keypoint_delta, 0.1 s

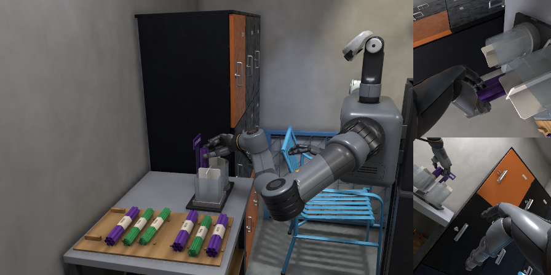R 397 601 1483, -74 62 27, -58 -78 22, 96, tips 17 -13 122, 29 106 123, 6 107 125, -18 107 121. L -19 462 1262, -94 34 1, -1 1 -100, 32, tips 17 -23 123, 26 -71 125, 6 -72 124, -14 -42 57. Base. Camera 663, -1 30 95, 100 4 0

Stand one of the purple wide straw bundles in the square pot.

R500500500t500500500 L500501500500500496500500505t500501500i500499500m500499500r500501500 B500500500
